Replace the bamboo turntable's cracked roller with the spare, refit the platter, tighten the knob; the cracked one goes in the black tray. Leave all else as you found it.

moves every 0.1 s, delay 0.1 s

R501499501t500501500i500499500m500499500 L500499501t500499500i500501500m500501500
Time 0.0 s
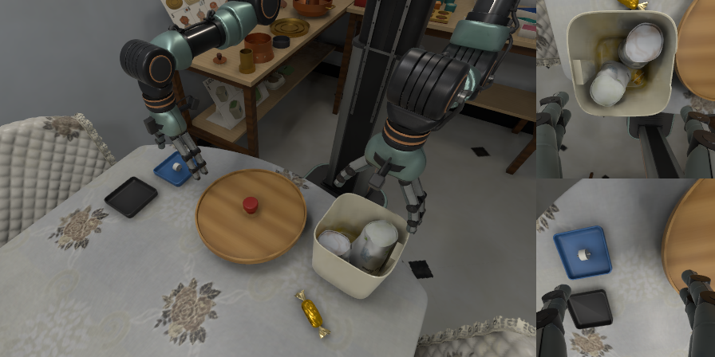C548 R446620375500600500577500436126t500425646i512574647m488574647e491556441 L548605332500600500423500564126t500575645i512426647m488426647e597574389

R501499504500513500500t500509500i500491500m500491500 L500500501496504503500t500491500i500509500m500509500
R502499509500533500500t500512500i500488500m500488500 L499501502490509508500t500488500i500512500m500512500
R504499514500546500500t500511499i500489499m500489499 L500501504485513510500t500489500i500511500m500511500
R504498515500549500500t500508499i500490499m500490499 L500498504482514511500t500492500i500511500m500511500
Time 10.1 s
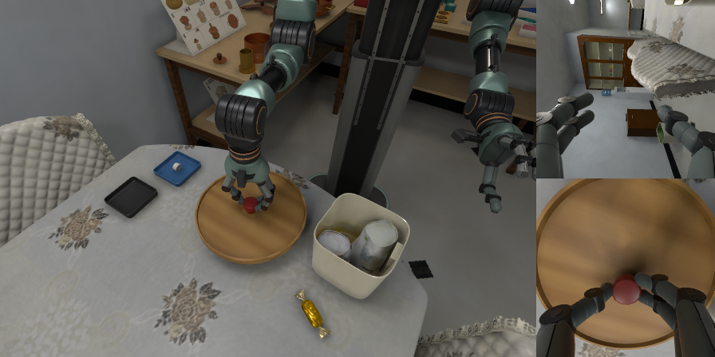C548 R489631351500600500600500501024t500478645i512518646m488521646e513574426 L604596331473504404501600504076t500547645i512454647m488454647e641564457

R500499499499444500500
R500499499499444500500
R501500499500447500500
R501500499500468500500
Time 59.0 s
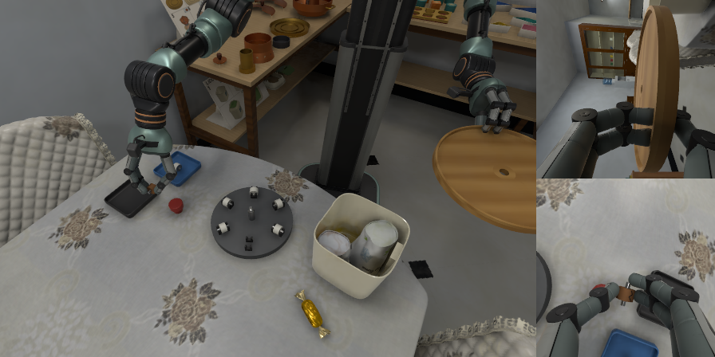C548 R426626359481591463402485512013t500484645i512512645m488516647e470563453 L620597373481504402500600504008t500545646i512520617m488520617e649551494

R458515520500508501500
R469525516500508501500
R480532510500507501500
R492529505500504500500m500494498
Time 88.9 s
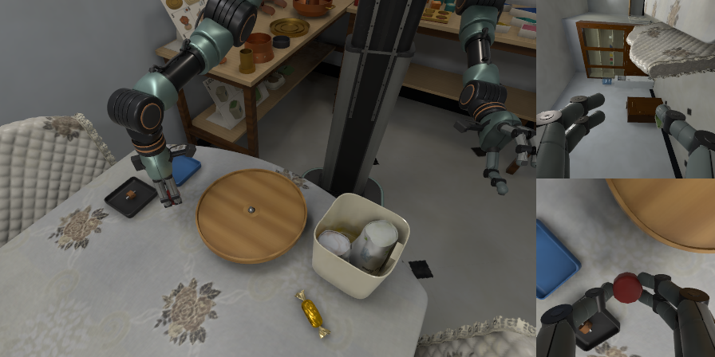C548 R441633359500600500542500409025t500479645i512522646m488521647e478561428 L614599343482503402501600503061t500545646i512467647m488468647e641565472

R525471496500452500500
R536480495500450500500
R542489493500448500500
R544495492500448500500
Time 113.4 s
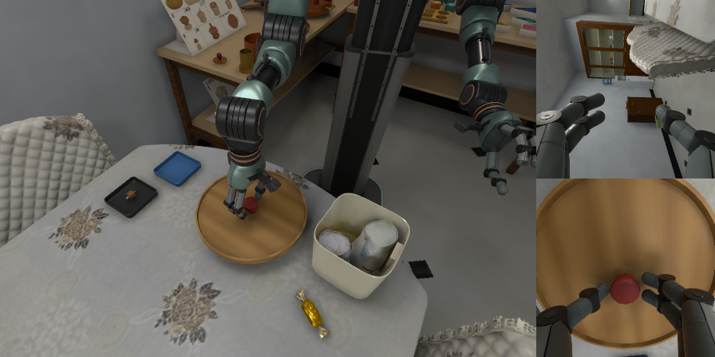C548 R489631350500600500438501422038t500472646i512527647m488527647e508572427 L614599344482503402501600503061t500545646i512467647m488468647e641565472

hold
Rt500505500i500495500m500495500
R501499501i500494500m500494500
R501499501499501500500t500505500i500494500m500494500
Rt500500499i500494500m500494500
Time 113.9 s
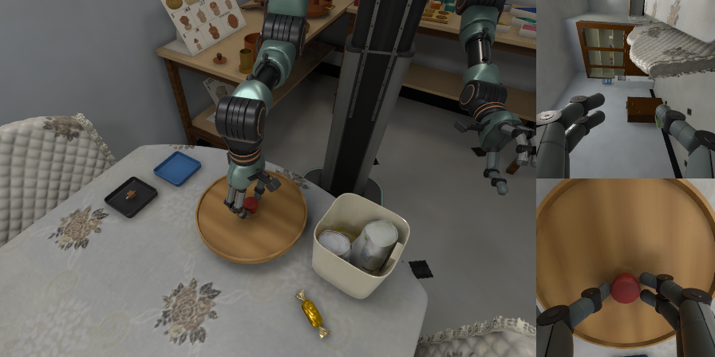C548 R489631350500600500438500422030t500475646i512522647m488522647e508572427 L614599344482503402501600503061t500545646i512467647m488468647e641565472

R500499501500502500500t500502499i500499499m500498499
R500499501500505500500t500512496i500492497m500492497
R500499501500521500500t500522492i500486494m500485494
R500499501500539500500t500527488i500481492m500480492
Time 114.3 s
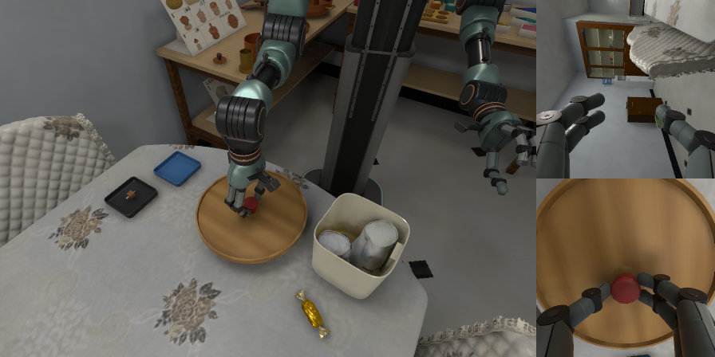C548 R489631350500600500432500427027t500476645i512520646m488521647e508572427 L614599343482503402501600503061t500545646i512467647m488468647e641565472

R500498501500547500500t500526489i500481493
R500498501500548500500
R500498501500548500500
R500498501500549500500
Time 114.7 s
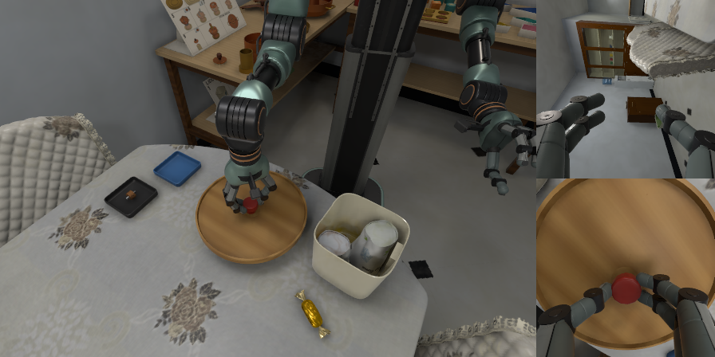C548 R489632350500600500401500486025t500478645i512520646m488520646e508572427 L614599343482503402501600503061t500545646i512467647m488468647e641565472

R500498501500549500500
R500498501500549500500
R500498501500548500500
R500498501500546500500
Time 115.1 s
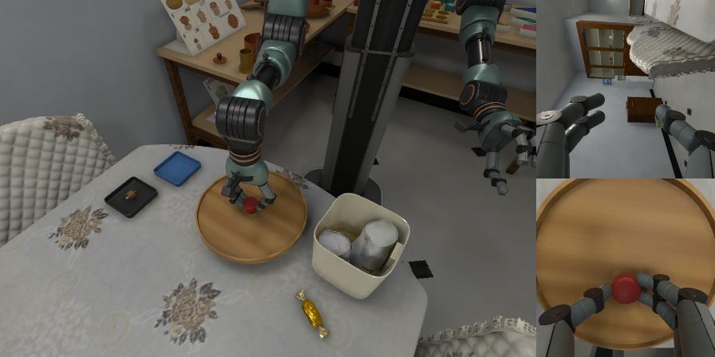C548 R489632350500600500416500554025t500478645i512520646m488520646e508572427 L614599343482503402501600503061t500545646i512467647m488468647e641565472

R500498502500530500500
hold
R503499504501503500500i500485494m500478491
hold
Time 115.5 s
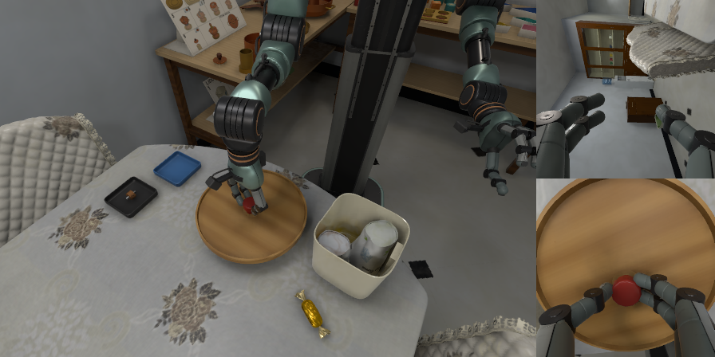C548 R488631349500600500439500579024t500478645i512517646m488522647e508572427 L614599343482503402501600503061t500545646i512467647m488468647e641565472

hold
R502499503500500500500t500519493i500489496m500483494
R502499503500499500500t500507498i500496499m500494499
Rt500499500i500501500m500501500
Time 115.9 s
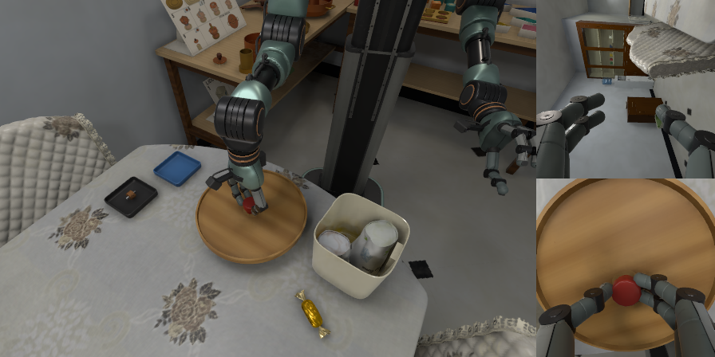C548 R488631349500600499438500579025t500478645i512517646m488522647e508572427 L614599343482503402501600503061t500545646i512467647m488468647e641565472

Rt500498500i500502500m500502500
R502499503t500498500i500503500m500503500
R502498502t500497500i500504500m500504500
R501492501t500488500i500516500m500511500
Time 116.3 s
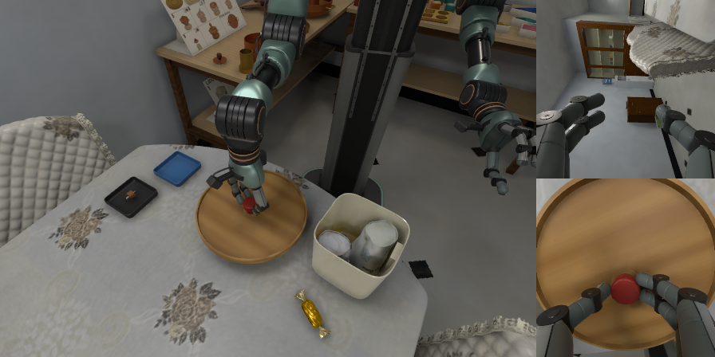C548 R489631350500600500438500579031t500474645i512521646m488524647e508572427 L614599344482503402501600503061t500545646i512467647m488468647e641565472

R501484501t500484500i500518500m500513500
R500473501t500490500i500513500
R500464501
R500460500
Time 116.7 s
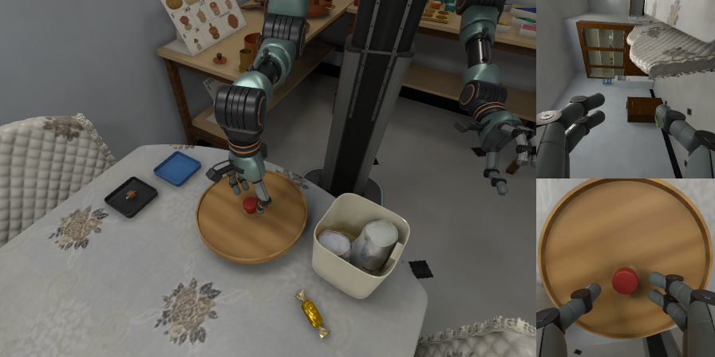C548 R489623350500600500438500579059t500461645i512537647m488536647e508572427 L614599344482503402501600503061t500545646i512467647m488468647e641565472

R500461501
R500476501
R500490501
hold
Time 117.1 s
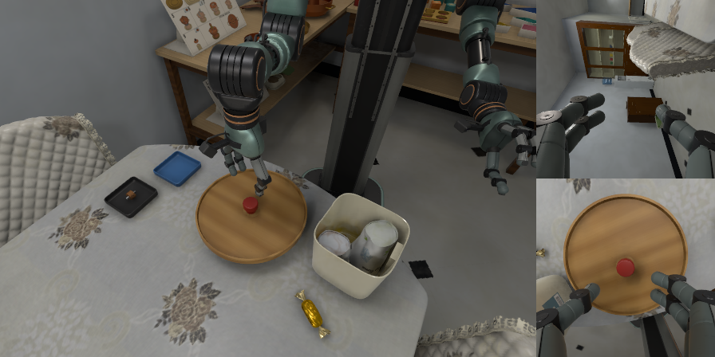C548 R489610350500600500438500579060t500461645i512538647m488537647e507571425 L614599344482503402501600503061t500545646i512467647m488468647e641565472

hold
hold
hold
hold
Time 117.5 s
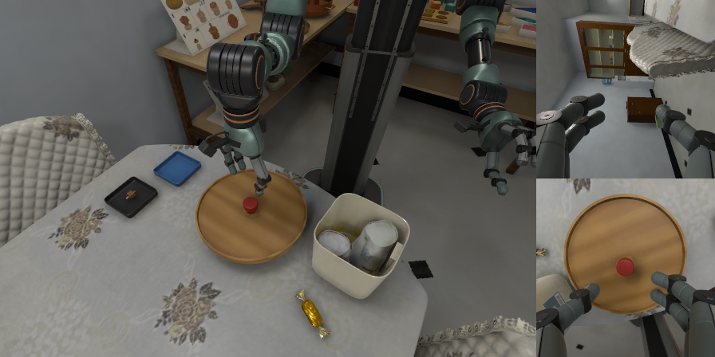C548 R489610350500600500438500579060t500461645i512538647m488537647e507571425 L614599343482503402501600503061t500545646i512467647m488468647e641565472

hold
hold
hold
hold
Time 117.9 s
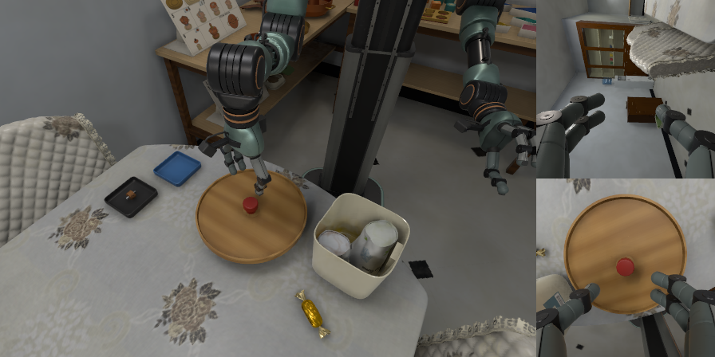C548 R489610350500600500438500579060t500461645i512538647m488537647e507571425 L614599344482503402501600503061t500545646i512467647m488468647e641565472

done
